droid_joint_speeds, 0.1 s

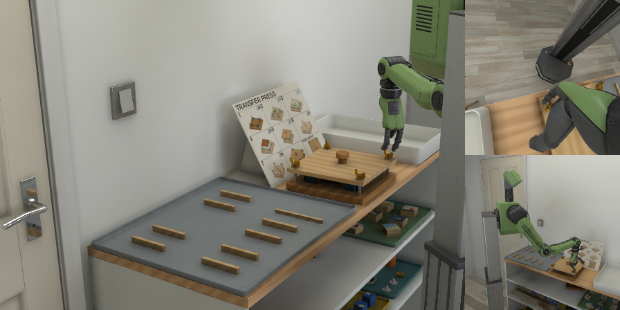R joints 30 0 73 -101 -167, 583 -187 135, 61 -12 -79, -77 18 -62, 45, tips 15 8 124, 21 96 126, 6 40 64, -13 93 121. Torso joints 910. Base. Camera -1196 975 766, 89 -33 -31, -35 -94 -2

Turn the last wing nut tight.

[0.05, 0.01, -0.29, 0.18, 0.60, 0.53, 0.000, 0.000, 0.000, 0.000, 0.000, 0.000, 0.000, 0.000, 0.000, 0.000, 0.000, 0.000, 0.000, 0.000, 0.000, 0.00]
